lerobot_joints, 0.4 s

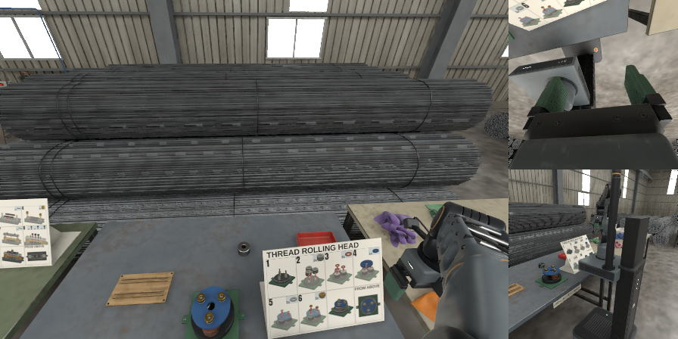R joints 46 -17 128 0 69 -46, 251 -195 390, 0 0 -100, 0 -100 0, 94. Torso joints 572. Base. Head -2 32. Camera 30 164 841, 85 -3 -53, -3 -100 0
{"j1.pos": 45.6, "j2.pos": -16.6, "j3.pos": 127.9, "j4.pos": 0.0, "j5.pos": 68.7, "j6.pos": -45.6, "grip.pos": 100, "t1.pos": 572.0, "forward.pos": 0.0, "left.pos": 0.0, "turn_left.pos": 0.0, "pan.pos": -1.7, "tilt.pos": 32.3}

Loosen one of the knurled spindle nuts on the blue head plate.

{"j1.pos": 45.7, "j2.pos": -16.7, "j3.pos": 128.0, "j4.pos": 0.0, "j5.pos": 68.7, "j6.pos": -45.7, "grip.pos": 100, "t1.pos": 572.0, "forward.pos": 33.9, "left.pos": 3.0, "turn_left.pos": 10.2, "pan.pos": -1.7, "tilt.pos": 32.3}
